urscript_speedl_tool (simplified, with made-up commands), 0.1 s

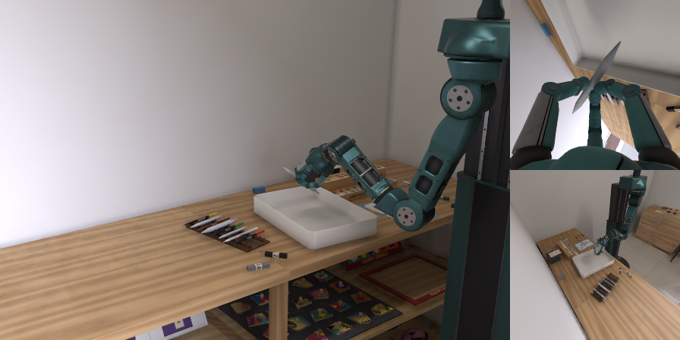R 150 587 1764, -51 75 43, -28 33 -90, 5, tips 0 -19 153, 6 3 148, -6 3 147. Base. Camera 747, 0 30 95, 100 0 0

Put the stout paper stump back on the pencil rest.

speedl(in_tool([-0.158, 0.193, 0.106, -0.76, 0.47, -1.07]), a=5)
rq_move(237)
set_thumb([0.000, 0.000, 0.000])
set_index([0.000, 0.000, 0.000])
set_middle([0.000, 0.000, 0.000])
set_base([0.000, 0.000, 0.00])
